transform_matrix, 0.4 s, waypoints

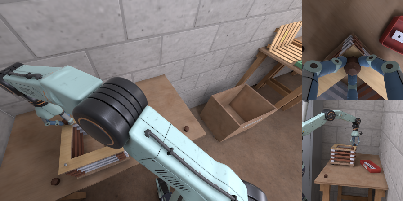R 388 512 185, 1 0 -100, 42 -91 0, 24, tips 0 -20 146, 17 10 146, -18 10 146. Base. Head -13 53. Camera 47 194 681, 59 -13 -80, -22 -98 0
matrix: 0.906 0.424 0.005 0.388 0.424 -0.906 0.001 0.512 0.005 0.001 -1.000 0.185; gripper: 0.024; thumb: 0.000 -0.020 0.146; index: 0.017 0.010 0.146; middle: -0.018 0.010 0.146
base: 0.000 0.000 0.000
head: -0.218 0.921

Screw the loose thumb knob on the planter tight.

matrix: 0.898 0.439 0.006 0.388 0.439 -0.898 0.008 0.512 0.009 -0.004 -1.000 0.187; gripper: 0.029; thumb: 0.000 -0.023 0.146; index: 0.021 0.012 0.146; middle: -0.021 0.012 0.146
